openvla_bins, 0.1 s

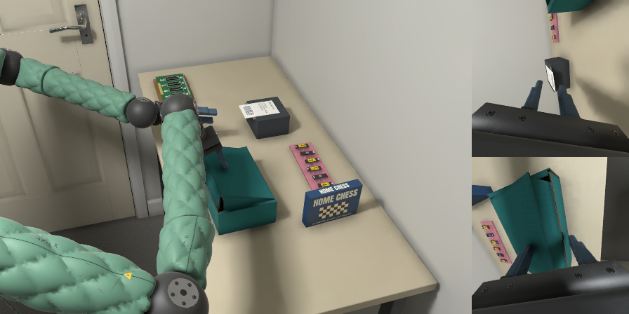R -66 38 1276, 30 68 67, -90 43 -2, 70. L -75 -123 1483, 93 1 38, -33 52 79, 31. Base. Camera 944, 0 -78 -63

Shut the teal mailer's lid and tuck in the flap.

125 130 128 125 123 135 176 137 121 137 113 128 122 73 128 128 128
